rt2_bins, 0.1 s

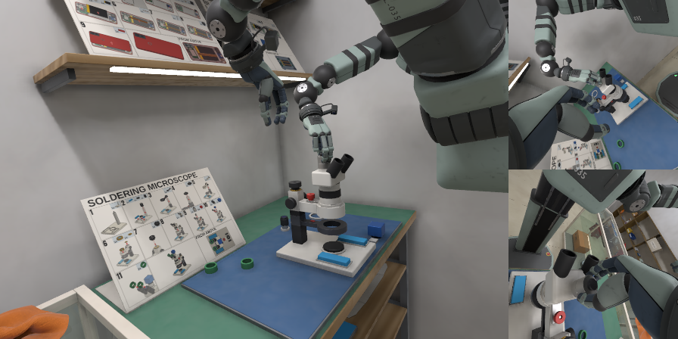R 408 -22 295, 1 -1 -100, -70 71 -1, 27, tips 12 19 104, 20 59 105, 5 59 105, -8 34 53. L 397 200 414, 0 -1 -100, -8 100 -1, 30, tips 12 -18 105, 20 -60 105, 5 -61 105, -9 -34 55. Base. Camera 41 677 420, 65 -74 -18, -76 -65 -11

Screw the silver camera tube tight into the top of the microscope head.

0 128 128 128 130 127 92 215 128 128 128 128 128 128 128 128 128 128 128 128 128 128 128 128 128 128 160 128 128 128 128 128 128 128 128 128 128 128 128 128 128 128
